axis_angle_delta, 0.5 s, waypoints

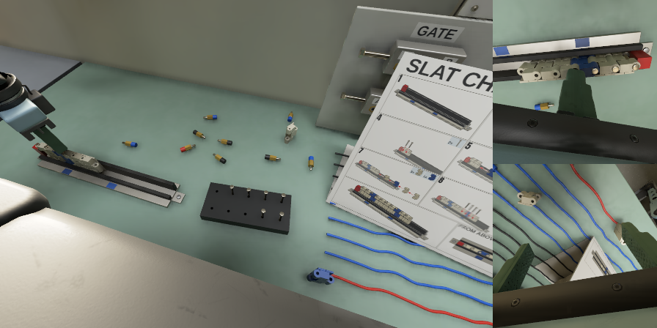R 337 -575 156, 1 1 -100, -86 51 0, 110. L 356 501 79, 0 -1 -100, 34 94 0, 0. Base. Head 17 54. Camera 189 21 434, 56 17 -81, 30 -95 0

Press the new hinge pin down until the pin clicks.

right position: 0.0 0.1 0.0
left position: 0.0 0.0 -0.9; rotation: -0.15 0.98 -0.15 0.3; gripper: 0.0
base: 0.0 0.0 0.0
head: 0.0 -0.1
